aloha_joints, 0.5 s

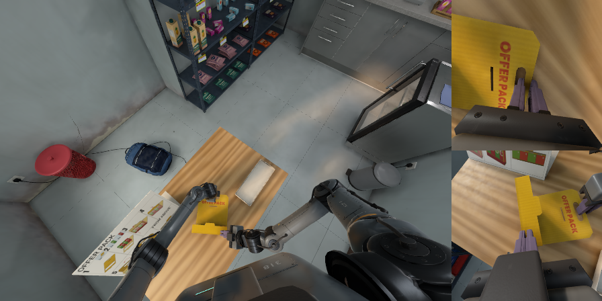R joints 22 30 -120 101 28 -32 26, 105 29 121, 23 60 -76, 93 -36 0, 3. L joints 15 8 -57 59 -34 -55 -27, 316 30 13, -1 -4 -100, 93 -36 0, 13. Torso joints 743. Base. Head -17 69. Camera 213 -17 1010, 35 -11 -93, -30 -95 0
[0.258, 0.142, -0.990, 1.036, -0.587, -0.953, -0.465, 0.14, 0.389, 0.528, -2.097, 1.764, 0.489, -0.564, 0.458, 0.03, 0.743, 0.000, 0.000, 0.000, -0.301, 1.199]

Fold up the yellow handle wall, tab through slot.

[0.240, 0.176, -0.976, 1.087, -0.596, -0.915, -0.465, 0.00, 0.388, 0.523, -2.096, 1.753, 0.486, -0.564, 0.462, 0.07, 0.742, 0.000, 0.000, 0.000, -0.303, 1.197]
